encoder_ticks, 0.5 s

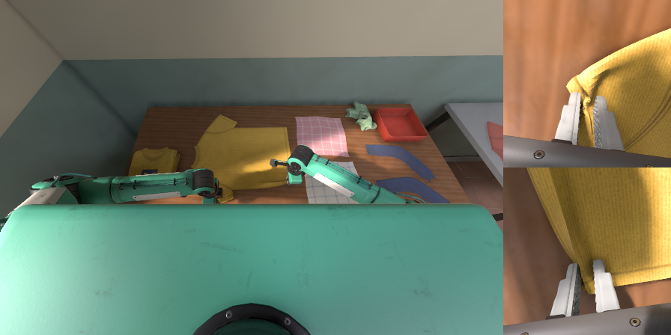R joints 22 37 -56 110 38 -91 -35, 423 -176 794, 1 0 -100, 100 1 1, 15. L joints 38 44 -88 121 40 -80 -9, 330 157 795, 0 -1 -100, 100 0 0, 15. Torso joints 755. Base. Head 0 63. Camera 116 0 1526, 45 0 -89, 0 -100 0
2294,2466,1413,3301,2478,1016,1655,15,2478,2550,1048,3425,2498,1133,1943,15,755,0,0,2048,2047,2763

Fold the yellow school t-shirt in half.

2302,2460,1415,3283,2486,1017,1647,7,2482,2548,1051,3413,2503,1139,1934,7,755,0,0,2048,2047,2763
